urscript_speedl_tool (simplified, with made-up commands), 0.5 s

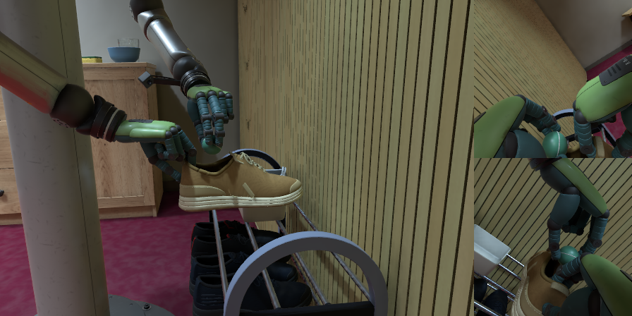R -107 175 649, 43 90 4, 90 -43 9, 3, tips 15 39 123, 23 58 124, 6 56 125, -10 43 56, -22 42 51. L -56 118 665, 16 89 -43, -35 45 82, 31, tips 15 -26 125, 22 -71 128, 4 -73 132, -9 -33 67, -20 -33 62. Camera 727, 0 22 97, 100 2 0

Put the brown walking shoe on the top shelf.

right: speedl(in_tool([0.000, 0.000, 0.000, 0.00, 0.00, 0.00]), a=5)
right: rq_move(255)
right: set_thumb([0.000, 0.000, 0.000])
right: set_index([0.000, 0.000, 0.000])
right: set_middle([0.000, 0.000, 0.000])
right: set_ring([0.000, 0.000, 0.000])
right: set_little([0.000, 0.000, 0.000])
left: speedl(in_tool([0.002, 0.000, 0.011, 0.00, 0.00, 0.00]), a=5)
left: rq_move(162)
left: set_thumb([0.002, 0.033, 0.003])
left: set_index([0.000, -0.019, 0.001])
left: set_middle([-0.001, -0.020, 0.002])
left: set_ring([0.000, 0.000, 0.000])
left: set_little([0.000, 0.000, 0.000])
